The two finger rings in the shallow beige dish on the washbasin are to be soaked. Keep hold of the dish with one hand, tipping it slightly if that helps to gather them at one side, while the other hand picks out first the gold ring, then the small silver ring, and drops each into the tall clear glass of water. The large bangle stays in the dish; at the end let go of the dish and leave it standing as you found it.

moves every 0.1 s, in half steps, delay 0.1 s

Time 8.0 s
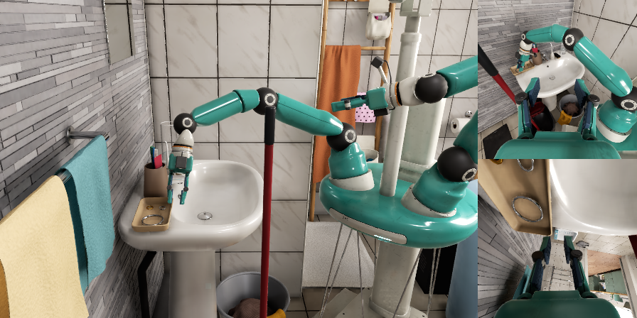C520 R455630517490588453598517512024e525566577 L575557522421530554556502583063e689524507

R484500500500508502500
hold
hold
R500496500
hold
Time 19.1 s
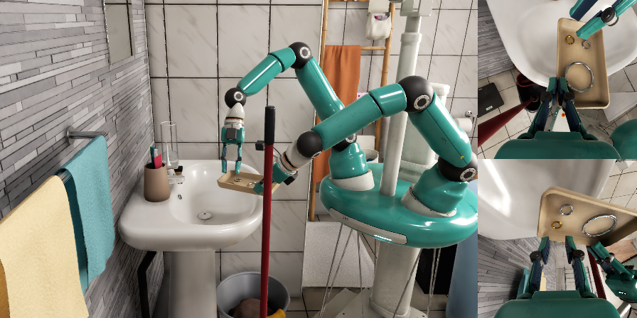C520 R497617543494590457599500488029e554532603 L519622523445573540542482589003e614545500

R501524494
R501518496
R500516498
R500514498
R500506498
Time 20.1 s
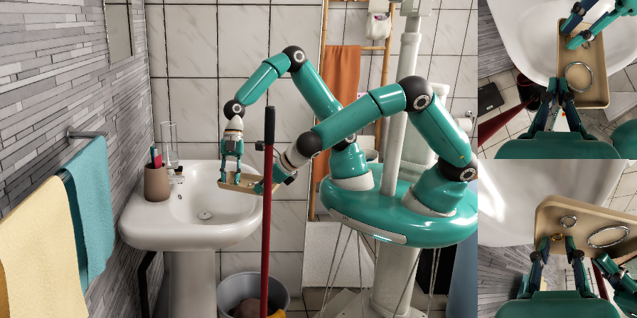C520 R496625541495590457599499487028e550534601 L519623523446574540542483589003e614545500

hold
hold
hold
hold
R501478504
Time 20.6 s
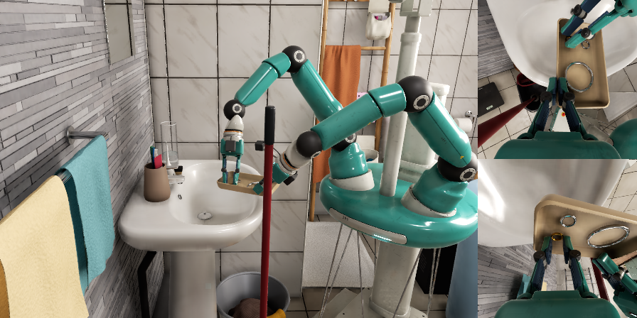C520 R496625541495590457599499487020e550534601 L519623523446574540542483589003e614545500

R499456508500498502500
R492434517501496506500
R482428528505492509500
R469450538510486515500
R456482547515480522500
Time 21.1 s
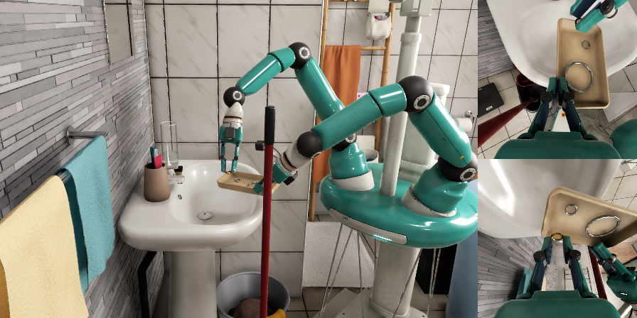C520 R494613545493590458599503490020e555531604 L519622523445573540542482589003e614545500

R449498552519478525500
R448498556519480523500
R452494556519480523500
R454492558521480523500
R454492558523478521500
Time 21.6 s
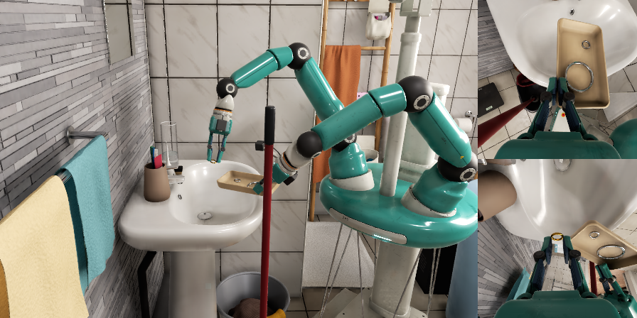C520 R481611559481593470597524511020e554532605 L519622523445573540542482589003e614545500

R456492559524478519500
R456490561524480519500
R457486563524480519500
R459484563526480518500
R461484563526480516500
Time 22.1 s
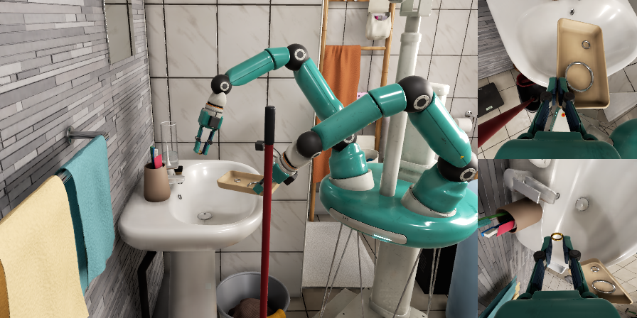C520 R469609575468594485586535537020e553533607 L519622523445573540542482589003e614545500

R461484563526480514500
R463482566528482514500
R465480568528482514500
R467478568531482512500
R469476567531482510500
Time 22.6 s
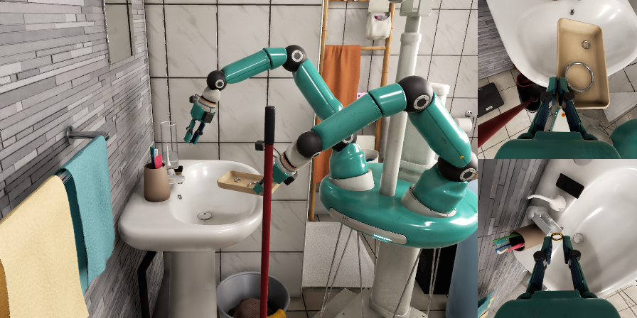C520 R458605593457590502572533561020e551534608 L519622523445573540542482589003e614545500

R471474567531482508500
R473472569531482508500
R475472569531484506500
R475470569531484506500
R472472571532486504500
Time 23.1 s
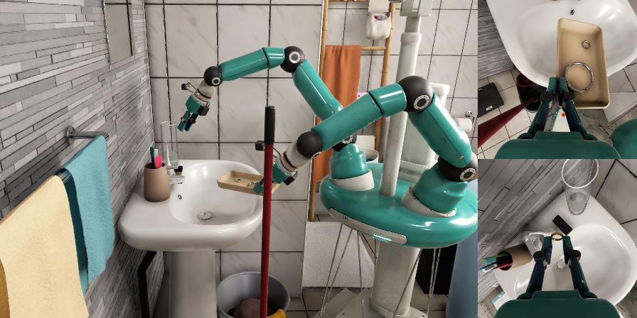C520 R450598611449584519558518579020e550536610 L519622523445573540542482589003e614545500

R458476575528488504500
R445486578522492501500
R444498569512496502500
R450506554
R464506540502500502500
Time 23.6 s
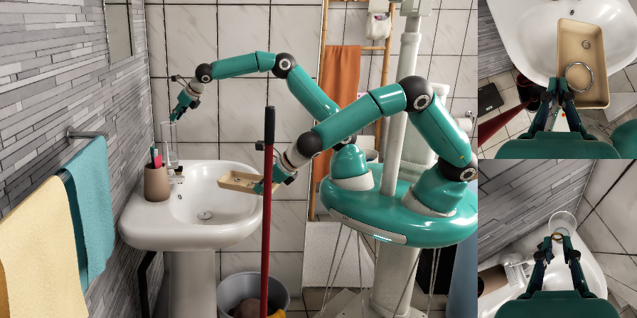C520 R438594631445577531550500587020e542542612 L519622523445573540542482589003e614545500

R476504527
R488500515
hold
hold
hold
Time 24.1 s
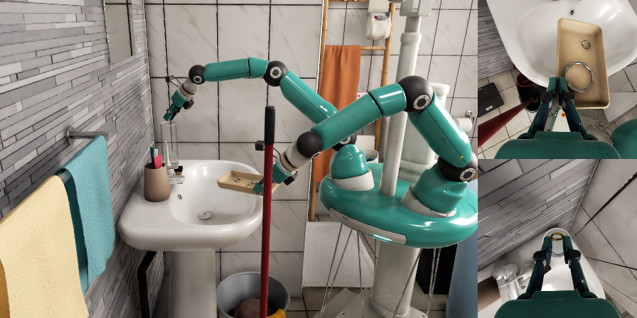C520 R432596637444577532550500587020e537549613 L519622523445573540542482589003e614545500

R500498500500498500514
hold
hold
hold
hold
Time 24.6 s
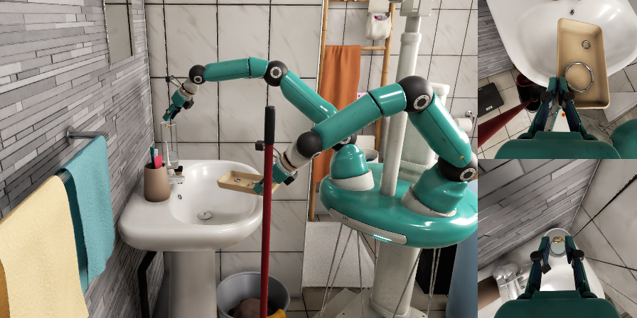C520 R432596637444577532549500587033e537548613 L519622523445573540542482589003e614545500

hold
R509494491
R525490477500502500500
R546486460500500500500
R562484444498498498500
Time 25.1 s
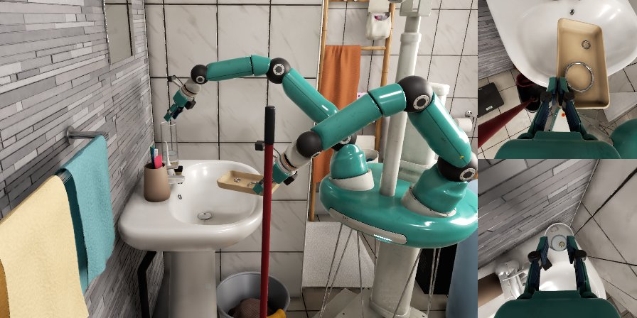C520 R436595634444577532550500587034e539546613 L519622523445573540542482589003e614545500

R566490428499492496500
R562498415499482494500
R552506408499474492497
R545510403497470490500
R543514401498466488500
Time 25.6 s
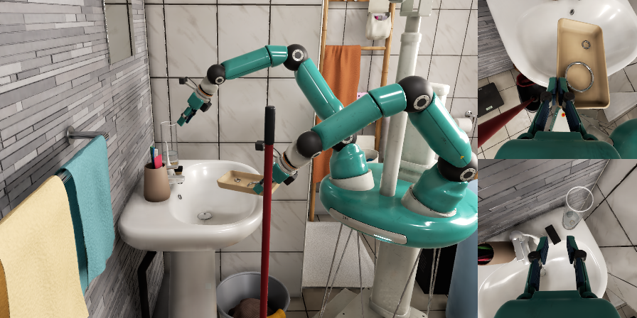C520 R452594612443579523536498593033e553534611 L519622523445573540542482589003e614545500

R545514403498464488500
R551512406497464490500
R554512408497464490500
R558510413497462490500
R564510416497462492500
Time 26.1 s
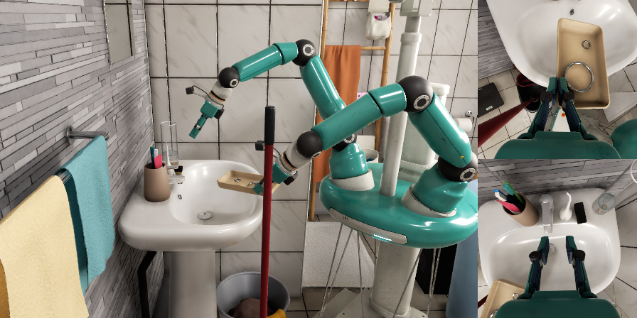C520 R465598586447585504504498600031e560530609 L519622523445573540542482589003e614545500

R567510418499462492500
R571510423499464492500
R574510427499464492500
R578510432499462492500
R581512436499462494500
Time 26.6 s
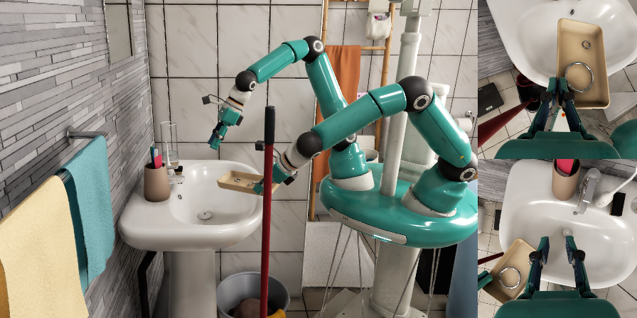C520 R484602565455588487470499595031e567526610 L519622523445573540542482589003e614545500

R582512442499464494500
R573520453501468494500
R555534465501476496500
R535542478499484496500
R517538490498492498500
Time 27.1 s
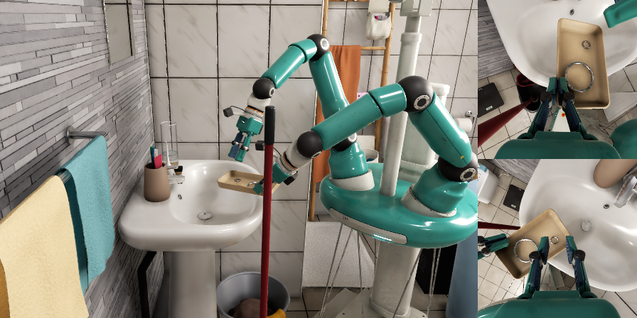C520 R502608553463590476445500584031e571525611 L519622523445573540542482589003e614545500

R508526497
R504510501
hold
hold
hold
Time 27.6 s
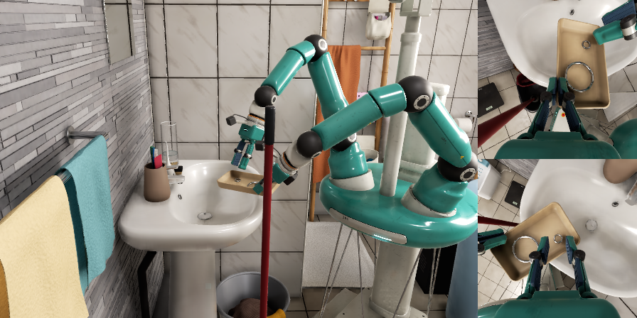C520 R504613552464590475443501582031e570525610 L519622523445573540542482589003e614545500

R498514500
R496530497
R494536497
R494532499
R498524500498498500500
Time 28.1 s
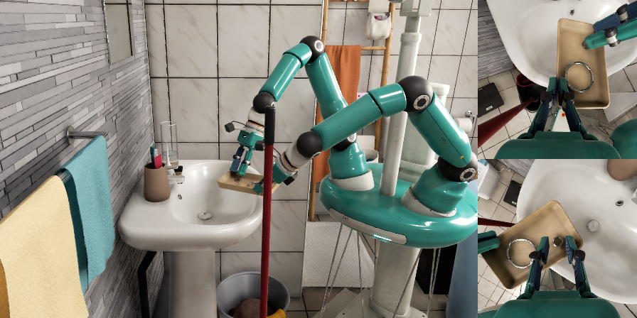C520 R502620551464590475443501582031e566526608 L519622523445573540542482589003e614545500

R498518498
R498516498500500500500
R498514498
hold
hold
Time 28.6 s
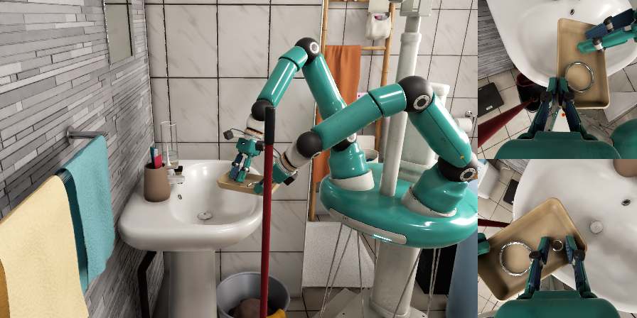C520 R502625551465590474443501582031e562528606 L519623523446574540542483589003e614545500

R500498502
R500498500500500500469
hold
hold
hold
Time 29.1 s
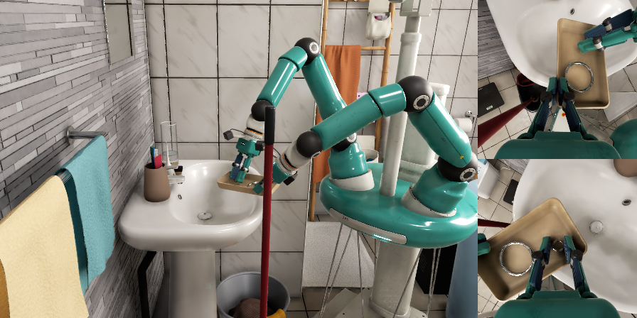C520 R502625551465590474443501582021e562528606 L519623523446574540542483589003e614545500

hold
hold
hold
hold
R504480503
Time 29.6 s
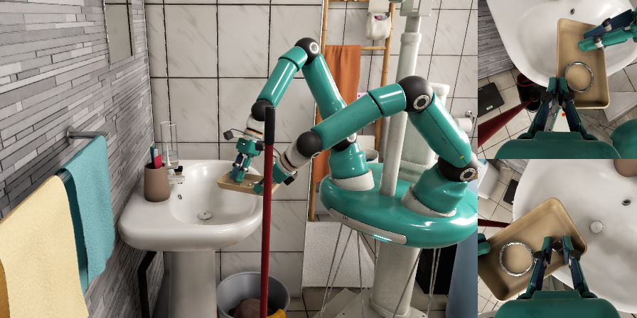C520 R502625551465590474443501582020e562528606 L519623523446574540542483589003e614545500

R503456506
R492432513500504502500
R477424519500512502500
R451440534500522502500
R425462547499530504500
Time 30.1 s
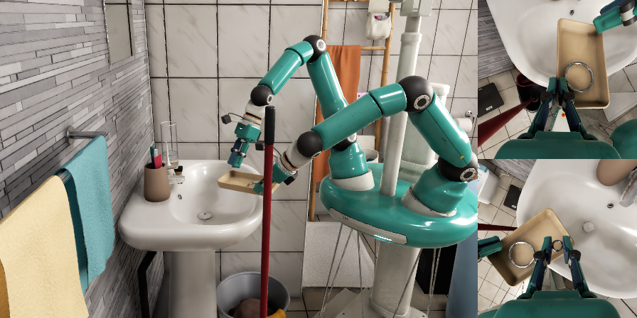C520 R499611554462589476448501585020e568526610 L519622523445573540542482589003e614545500

R414476555501534506500
R415478561501534506500
R420478568501536506500
R422478572501536508500
R426480575501534508500
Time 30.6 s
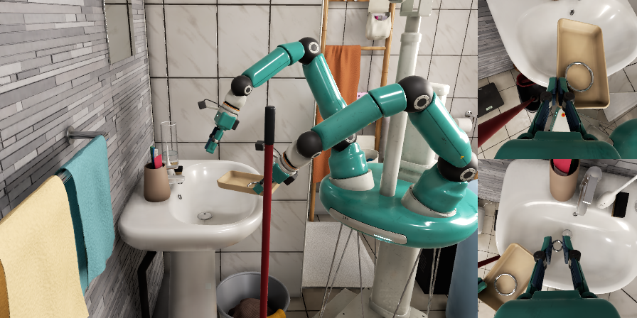C520 R476605570453588490477500597020e563528609 L519622523445573540542482589003e614545500

R431480578501534508500
R437478582501536510500
R440478587503536510500
R444478589503534510500
R448478592503534510500
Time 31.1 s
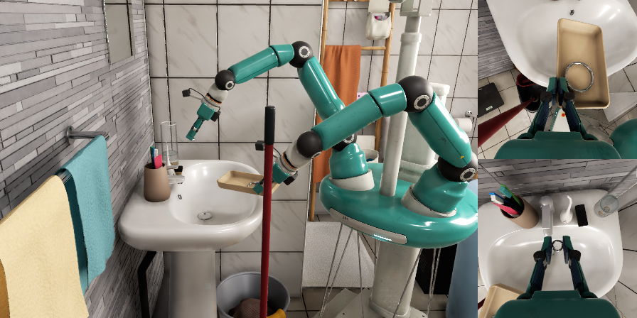C520 R459600592446584506509499600020e557531609 L519622523445573540542482589003e614545500

R453476595503534510500
R459476595503534510500
R461478596503534510500
R459478595503532510500
R454486591503524506500
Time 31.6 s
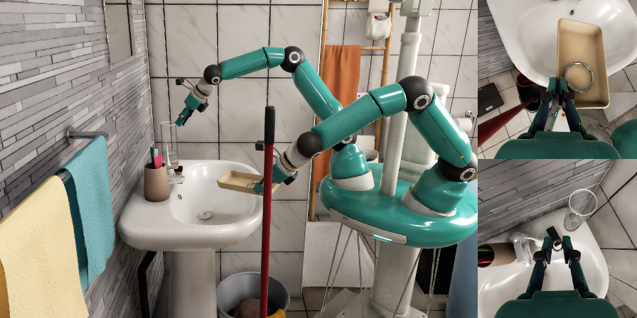C520 R446594617444579525540499592020e550535610 L519622523445573540542482589003e614545500

R447492584501516504500
R445502567501510504500
R451508552
R463506535
R475504525500498502500
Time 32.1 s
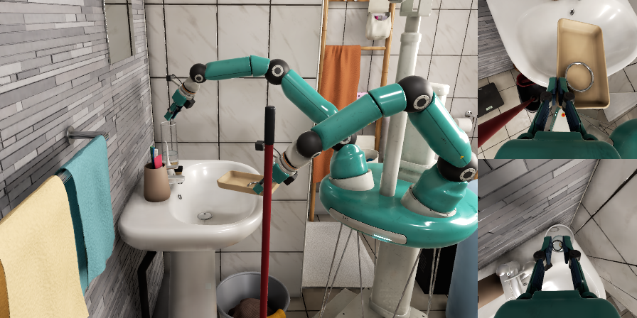C520 R433595636445577532550500587020e538547613 L519622523445573540542482589003e614545500

R488502513
R496498503
hold
hold
R502498500500500500514
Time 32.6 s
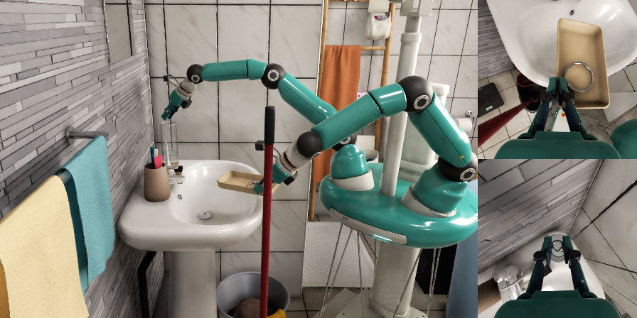C520 R430595638444577531549500587020e534551613 L519622523445573540542482589003e614545500

hold
hold
hold
R504496499
R518492486
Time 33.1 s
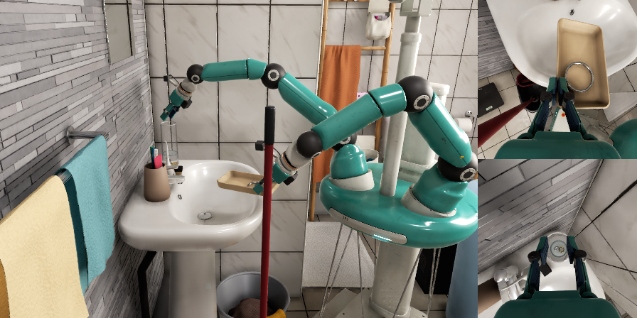C520 R430595638444577531549500587034e535551613 L519622523445573540542482589003e614545500

R536488470
R559488451498500498500
R573494439495500495500
R572510427489498490500
R569526422484498484490
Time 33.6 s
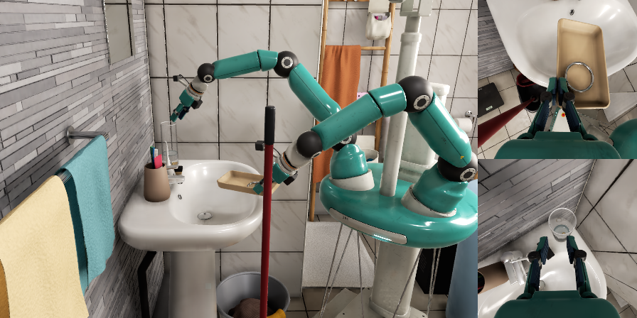C520 R444594626445578529549502587034e545540612 L519622523445573540542482589003e614545500

R563538418481496479500
R560542415477496475500
R562540415477496475500
R564536416477496475500
R567532418477494473500
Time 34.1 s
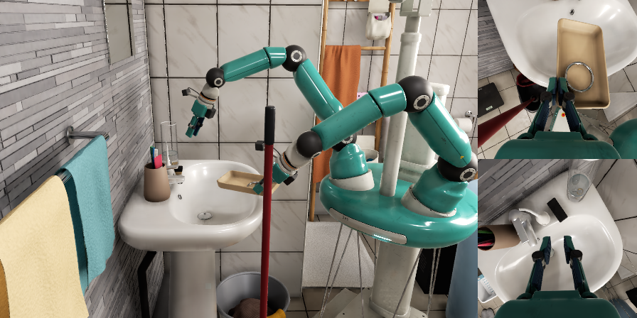C520 R461604604461591513547508588024e552534610 L519622523445573540542482589003e614545500

R571528419477494473500
R575524419477494473500
R579520422480494471500
R581514424480494471500
R583512424480492471500
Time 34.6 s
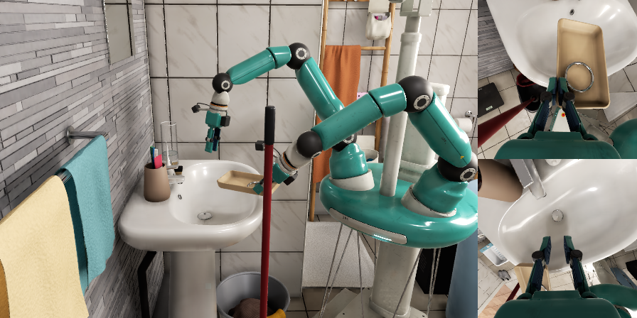C520 R481611582485599493545513588024e554532608 L519622523445573540542482589003e614545500

R586508429480492471500
R588502431480492471500
R590498431480492469500
R592494433482492469500
R593490438482492469500
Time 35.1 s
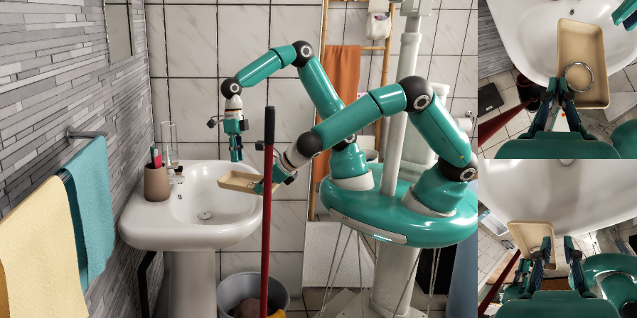C520 R504613564512596476543517589024e557531607 L519622523445573540542482589003e614545500

R594488444482492469500
R583502452483494474500
R566520460488496480500
R540534473494496487500
R518540484
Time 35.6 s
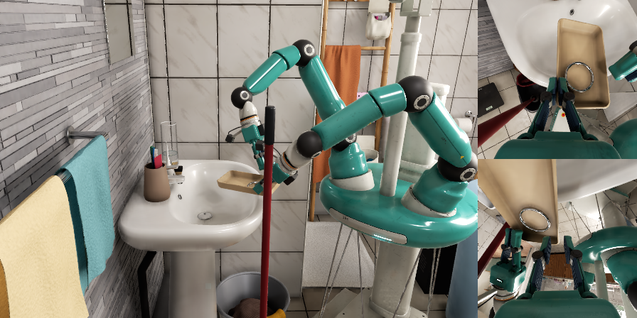C520 R525615551534588466542518589024e559530606 L519622523445573540542482589003e614545500

R509536491
R507526495
R502512498
hold
hold
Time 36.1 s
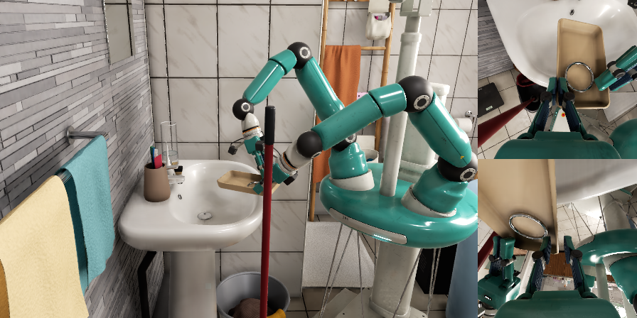C520 R527623549535587466542518589024e555531604 L519622523445573540542482589003e614545500

R502496500500500502476
hold
hold
R500498502
hold
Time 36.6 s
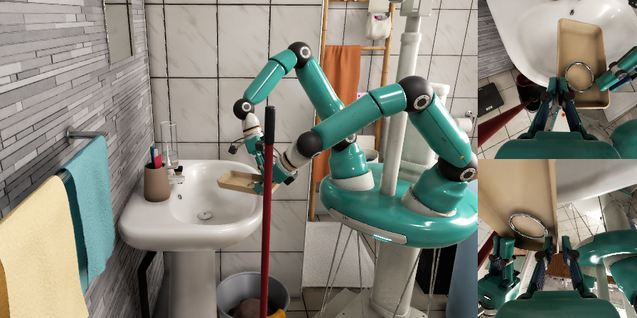C520 R527623549534587466542518589011e555531604 L519622523445573540542482589003e614545500

hold
hold
hold
hold
hold
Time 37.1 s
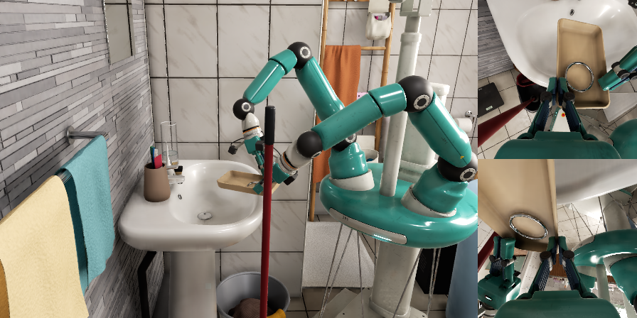C520 R527623549534587466542518589003e555531604 L519622523445573540542482589003e614545500

L500498500500500500522
hold
hold
hold
hold
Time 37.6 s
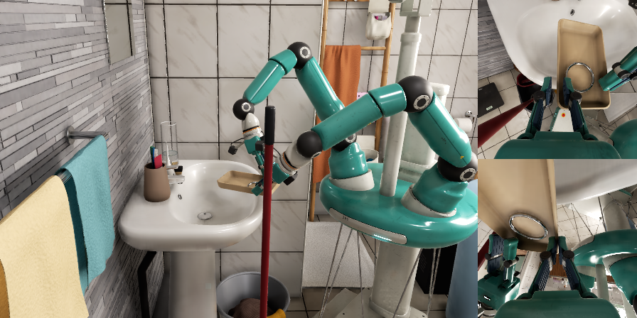C520 R527623549535587466542518589003e555531604 L519622523445573540542482589027e614545500

L502496502
L504486499
L511468495
L520448488
L530430484
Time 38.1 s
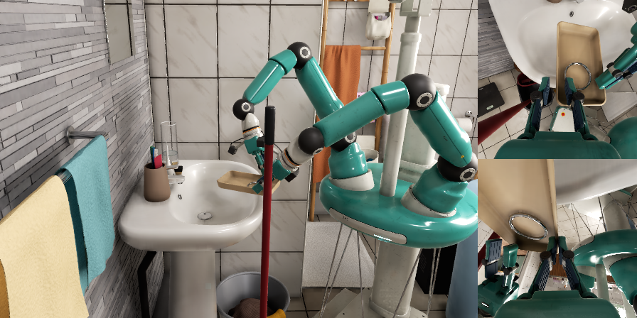C520 R527623549535587466542518589003e555531604 L520618522445573540542482589028e616544500

R495498493500504500500 L541424481
R484498482500510500500 L551426481
R472498470498518500500 L555438483500500500540
R459496458498526500500 L550448486500500500540
R446498452500530500500 L541460491500500500540
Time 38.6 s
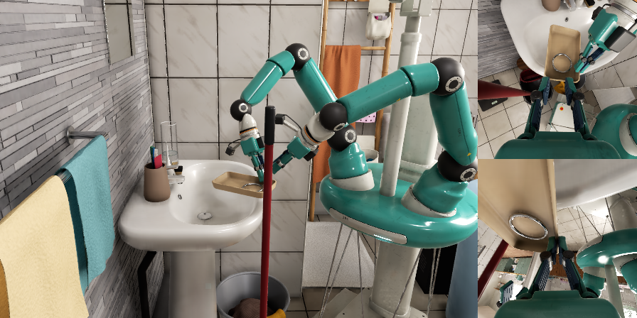C520 R523623544532587462551518584003e553532602 L533600517445573540542483589028e631534499

R434500449500534502500 L531472494500502498540
R426502450500536502500 L519484494500502498540
R420502451500536502500 L508492497500500500540
R417504457498536502500 L502496500500500500536
R412506460498538502500
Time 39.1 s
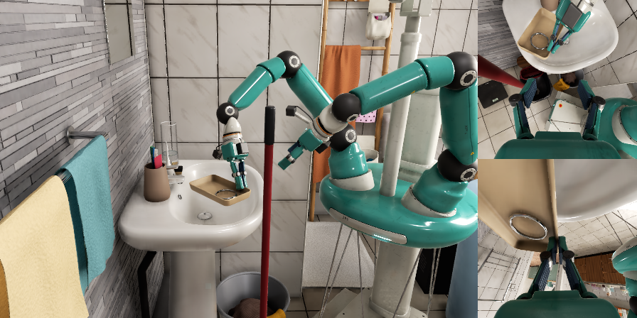C520 R503624530518587455574518564003e545538595 L539595515445573540542482589081e639530498

R408508464500538502500
R405510467500536502500
R403514469500536502500
R401516473500536502500
R402520477500536502500
